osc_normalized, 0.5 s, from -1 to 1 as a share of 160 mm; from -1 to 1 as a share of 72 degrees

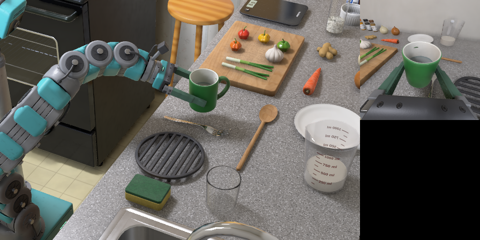R 549 274 999, 89 29 -36, 28 -96 -7, 76. Camera 997 -983 1947, -30 73 -62, 91 40 4

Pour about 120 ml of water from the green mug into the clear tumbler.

[0.555, -0.508, 0.065, 0.077, 0.012, -0.127, -0.66]
